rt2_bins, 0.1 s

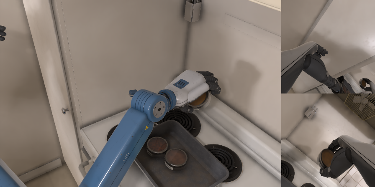R 564 -802 306, 48 -43 -76, 64 -43 64, 79, tips 23 15 176, 30 116 178, 6 114 177, -18 110 173, -39 113 155. L 590 10 452, 4 -96 -26, -99 -8 14, 136, tips 21 15 175, 30 -148 177, 6 -149 178, -18 -150 173, -40 -147 146. Camera -230 -758 911, 78 16 -61, 21 -98 0

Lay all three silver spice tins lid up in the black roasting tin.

0 115 128 116 137 137 130 135 127 128 128 128 128 128 128 128 128 128 128 128 128 128 128 128 128 128 128 128 128 0 128 128 128 128 128 128 128 128 128 128 128 128 128 128 128
